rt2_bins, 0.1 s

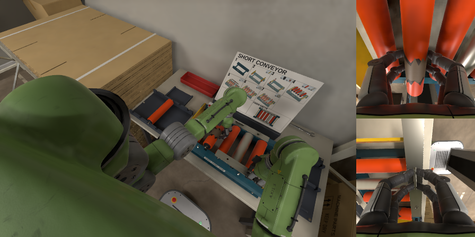R 389 -126 163, -1 0 -100, -100 0 1, 0, tips 18 -9 145, 18 6 146, -18 7 146, -18 -9 146. L 513 99 103, -15 0 -99, 0 -100 0, 42, tips 19 29 146, 18 -29 146, -18 -29 146, -18 29 146. Base. Camera 91 43 789, 44 34 -83, 60 -80 0

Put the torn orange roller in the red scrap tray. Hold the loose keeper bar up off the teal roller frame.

0 128 128 128 128 128 128 255 128 128 128 128 128 128 128 128 128 128 128 128 129 128 137 129 124 128 199 128 128 128 128 128 128 128 128 128 128 128 128 128 128 128
